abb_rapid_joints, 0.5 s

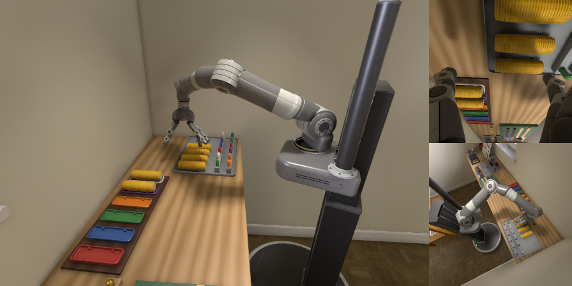R joints -35 61 -64 84 34 101 90, 664 38 132, -9 25 -97, -94 -34 0, 152, tips 0 -91 176, 30 124 157, 0 89 178, -30 123 159. Torso joints 810. Base. Camera 16 959 660, 41 -81 -43, -89 -45 1
MoveAbsJ [-35.0,61.3,-64.5,84.1,34.0,100.8,90.1], vmax, fine, tool0;
g_MoveTo 152.3;
Set_thumb [0.0,-91.2,176.5];
Set_index [30.3,124.3,157.2];
Set_middle [0.0,88.9,178.0];
Set_ring [-30.3,122.8,158.8];
Set_torso [810.1];
Set_base [0.0,0.0,0.0];

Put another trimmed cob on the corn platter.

MoveAbsJ [-24.1,63.5,-65.7,82.0,32.7,96.8,82.0], vmax, fine, tool0;
g_MoveTo 152.2;
Set_thumb [0.0,-91.3,176.4];
Set_index [30.3,125.1,157.1];
Set_middle [0.0,88.9,178.1];
Set_ring [-30.3,125.3,156.3];
Set_base [-0.2,0.0,0.0];
